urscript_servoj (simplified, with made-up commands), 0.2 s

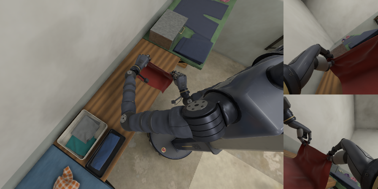R joints 3 18 -78 92 80 90 -75, 380 -38 113, 93 -15 -35, 34 -5 94, 0, tips 14 41 125, 21 49 125, 8 50 126, -10 43 56, -22 42 51. L joints 30 34 -53 78 -38 31 77, 558 49 112, 31 -64 -71, -31 64 -71, 0, tips 16 -43 123, 23 -54 125, 6 -52 124, -10 -43 56, -22 -42 51. Torso joints 798. Base. Camera 121 445 876, 29 -25 -92, -54 -84 7
right: servoj([0.0531, 0.3058, -1.3597, 1.6109, 1.3905, 1.5714, -1.3150])
right: rq_move(255)
right: set_thumb([0.014, 0.041, 0.125])
right: set_index([0.021, 0.049, 0.125])
right: set_middle([0.008, 0.050, 0.126])
right: set_ring([-0.010, 0.043, 0.056])
right: set_little([-0.022, 0.042, 0.051])
left: servoj([0.5309, 0.6009, -0.9322, 1.3694, -0.6548, 0.5372, 1.3521])
left: rq_move(255)
left: set_thumb([0.016, -0.043, 0.123])
left: set_index([0.023, -0.054, 0.125])
left: set_middle([0.006, -0.052, 0.124])
left: set_ring([-0.010, -0.043, 0.056])
left: set_little([-0.022, -0.042, 0.051])
set_torso([0.798])
set_base([0.000, 0.000, 0.0000])

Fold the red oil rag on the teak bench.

right: servoj([0.0409, 0.2635, -1.3658, 1.5655, 1.3823, 1.5785, -1.3098])
right: set_thumb([0.017, 0.065, 0.115])
right: set_index([0.020, 0.037, 0.120])
right: set_middle([0.005, 0.038, 0.119])
right: set_ring([-0.010, 0.044, 0.056])
right: set_little([-0.021, 0.042, 0.051])
left: servoj([0.4994, 0.6160, -0.9071, 1.3626, -0.6387, 0.5683, 1.3193])
left: rq_move(254)
left: set_thumb([0.017, -0.059, 0.116])
left: set_index([0.022, -0.045, 0.121])
left: set_middle([0.006, -0.045, 0.120])
left: set_ring([-0.010, -0.044, 0.056])
left: set_little([-0.021, -0.041, 0.051])
